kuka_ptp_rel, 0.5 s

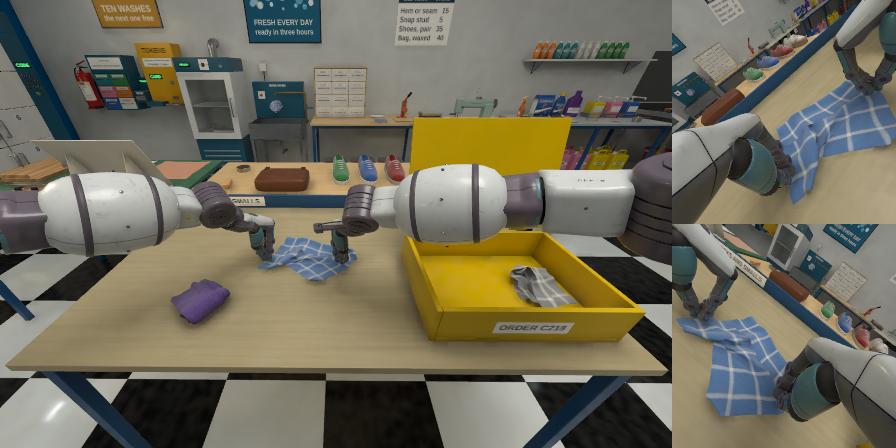R joints 127 31 -108 96 57 -56 69, 841 -19 38, 0 -1 -100, 98 18 0, 0, tips 22 54 152, 33 63 154, 8 60 154. L joints 127 48 -109 93 -108 41 -145, 865 217 32, 0 -1 -100, -94 34 0, 0, tips 21 -53 153, 34 -61 155, 8 -60 154. Torso joints 367. Base. Head 0 32. Camera 248 -1 519, 85 0 -52, 0 -100 0

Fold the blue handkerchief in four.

R: PTP_REL {A1 3.53, A2 -3.32, A3 1.59, A4 4.36, A5 1.04, A6 -10.42, A7 11.66}
R: GRIP(44.2)
R: SET_thumb({thumb_x -2.1, thumb_y -40.9, thumb_z 7.4})
R: SET_index({index_x 2.3, index_y 32.0, index_z 3.5})
R: SET_middle({middle_x 0.4, middle_y 35.4, middle_z 4.3})
L: PTP_REL {A1 3.42, A2 1.38, A3 1.16, A4 1.46, A5 3.44, A6 3.33, A7 -2.17}
L: GRIP(43.9)
L: SET_thumb({thumb_x -1.7, thumb_y 43.7, thumb_z 6.9})
L: SET_index({index_x 1.7, index_y -33.3, index_z 2.0})
L: SET_middle({middle_x 1.3, middle_y -35.9, middle_z 4.3})
SET_torso({t1 -2.3})
SET_base({forward -0.3, left -0.1, turn_left -0.01})
